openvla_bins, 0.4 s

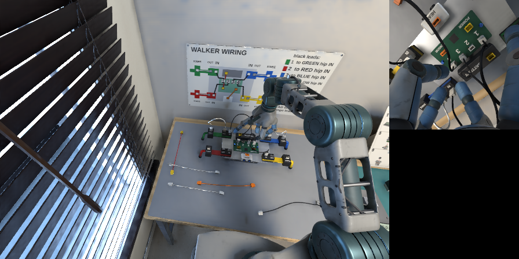R 299 17 860, 1 66 75, 14 -74 65, 21, tips 0 -24 157, 104 0 152, 0 16 157, -31 0 158. Base. Camera 807, 0 -66 -75

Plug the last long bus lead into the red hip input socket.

128 123 122 128 128 128 33 128 128 128 128 128 128 128 128 128 128 128 128 128 128 128
